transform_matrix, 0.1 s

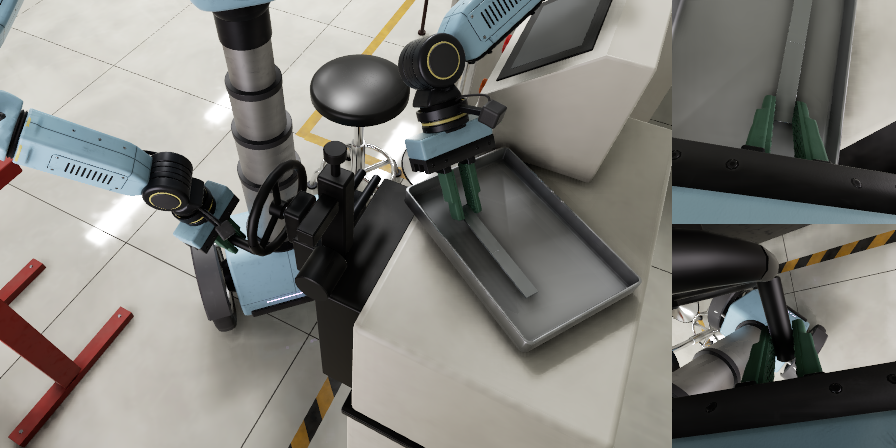R 338 -117 184, -2 33 -94, 68 -69 -25, 18. L 524 222 381, 62 11 -78, 18 -98 1, 19. Camera 908 -78 964, -57 16 -81, 29 96 -2
right matrix: 0.731 0.682 -0.024 0.338 0.651 -0.686 0.326 -0.117 0.207 -0.254 -0.945 0.184; gripper: 0.018
left matrix: 0.768 0.177 0.616 0.524 0.142 -0.984 0.106 0.222 0.625 0.006 -0.781 0.381; gripper: 0.019

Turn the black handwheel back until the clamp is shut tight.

right matrix: 0.735 0.678 -0.020 0.339 0.646 -0.691 0.324 -0.117 0.206 -0.251 -0.946 0.185; gripper: 0.012
left matrix: 0.767 0.177 0.617 0.524 0.142 -0.984 0.107 0.222 0.626 0.006 -0.780 0.376; gripper: 0.000
